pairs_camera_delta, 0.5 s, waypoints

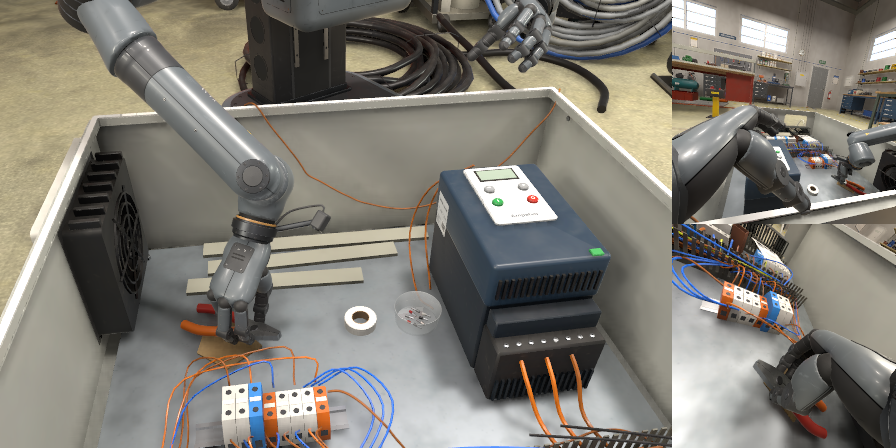R -128 153 835, 1 80 60, -44 54 -72, 22, tips 18 25 123, 25 62 125, 6 64 124, -14 43 56. L 251 -277 904, -69 72 -2, -25 -22 94, 96, tips 17 13 122, 29 -106 124, 6 -107 125, -18 -107 121. Camera 664, 0 -80 -60

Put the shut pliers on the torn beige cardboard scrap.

R: position x=-1 y=+14 z=+11 rotation rx=+1.1 ry=-11.1 rz=-4.6 grip=-15 thumb thumb_x=+4 thumb_y=+38 thumb_z=-16 index index_x=-2 index_y=-20 index_z=-8 middle middle_x=+0 middle_y=-16 middle_z=-8 ring ring_x=+0 ring_y=+0 ring_z=+0
